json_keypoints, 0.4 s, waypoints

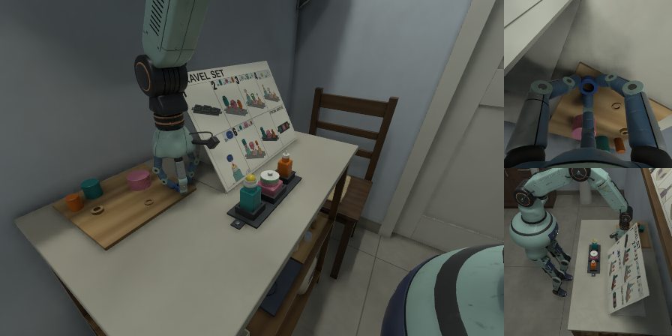R 569 40 825, 1 0 -100, -21 98 0, 26, tips 0 -21 146, 19 11 146, -18 10 146. Base. Camera 115 239 1144, 62 -60 -50, -70 -72 1
{"arm": {"points": [568.3, 39.5, 944.7, 573.8, 17.5, 824.6, 564.1, 62.0, 824.7], "thumb": [0.0, -20.6, 146.4], "index": [18.5, 10.7, 146.1], "middle": [-17.6, 10.2, 146.4]}, "base": [0.0, 0.0, 0.000]}

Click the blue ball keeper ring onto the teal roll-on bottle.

{"arm": {"points": [546.5, 49.4, 987.4, 550.4, 34.7, 867.4, 543.9, 64.6, 867.5], "thumb": [0.0, -13.9, 143.4], "index": [10.3, 6.4, 142.4], "middle": [-9.6, 5.8, 142.6]}}
